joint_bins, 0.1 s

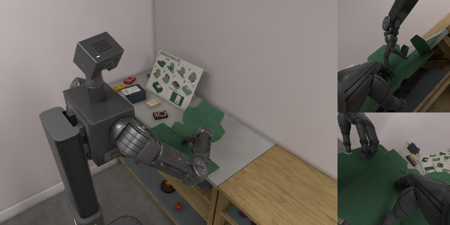R joints 40 23 -56 77 76 -62 -55, 496 -33 13, 0 3 -100, 5 100 3, 81, tips 13 -11 103, 18 89 104, 4 89 105, -11 90 102, -24 88 86. L joints -33 0 -25 113 -43 -14 35, 351 20 4, 53 -18 -83, -81 19 -56, 56, tips 12 -5 105, 18 -73 106, 3 -73 105, -10 -74 102, -24 -76 91. Torso joints 833. Base. Camera -255 -822 1053, 49 64 -59, 79 -61 0

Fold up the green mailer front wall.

128 128 128 128 128 128 128 255 128 128 128 128 128 128 128 128 128 128 128 128 128 128 128 128 128 128 128 128 128 128 178 128 128 128 128 128 128 128 128 128 128 128 128 128 128 128 128 128 128 128
